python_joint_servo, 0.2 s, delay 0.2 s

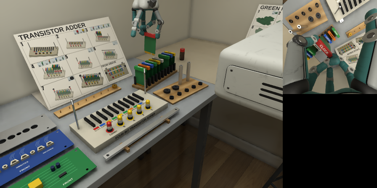R joints 12 40 87 5 55 -21, 648 -109 228, -2 8 -100, 100 9 -1, 37, tips 0 -60 148, 111 -36 130, 6 8 142, -6 8 142, 16 5 117. Torso joints 783. Base. Camera 29 490 441, 64 -58 -50, -69 -72 -4
arm.servo_j([0.216, 0.706, 1.515, 0.090, 0.955, -0.363])
arm.gripper.move(0.037)
arm.move_thumb(0.000, -0.060, 0.148)
arm.move_index(0.111, -0.036, 0.130)
arm.move_middle(0.006, 0.008, 0.142)
arm.move_ring(-0.006, 0.008, 0.142)
arm.move_little(0.016, 0.005, 0.117)
torso.move(0.783)
base.move(0.000, 0.000, 0.000)

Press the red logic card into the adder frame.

arm.servo_j([0.048, 0.659, 1.639, 0.107, 0.884, -0.189])
arm.gripper.move(0.022)
arm.move_thumb(0.000, -0.034, 0.144)
arm.move_index(0.112, -0.036, 0.129)
arm.move_middle(-0.005, -0.007, 0.129)
arm.move_ring(0.006, -0.007, 0.129)
arm.move_little(0.016, 0.005, 0.116)
